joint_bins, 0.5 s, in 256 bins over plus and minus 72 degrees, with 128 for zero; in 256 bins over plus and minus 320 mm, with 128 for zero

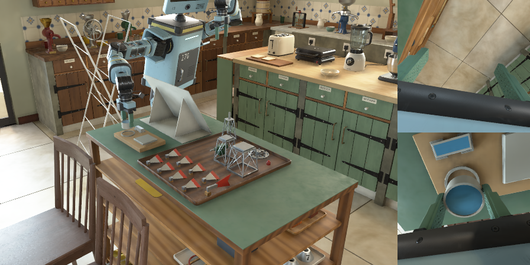R joints 78 102 -89 65 -76 71 72, 194 -794 966, 1 -1 -100, 93 -36 2, 59. L joints 124 -2 -70 77 -70 113 -93, 361 -65 1305, 0 0 -100, 0 100 0, 110. Torso joints 503. Base. Camera 1389 -2203 1692, -45 80 -40, 87 48 -1

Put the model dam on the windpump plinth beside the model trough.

127 128 126 127 130 125 127 114 128 128 128 128 128 128 128 255 128 128 128 128
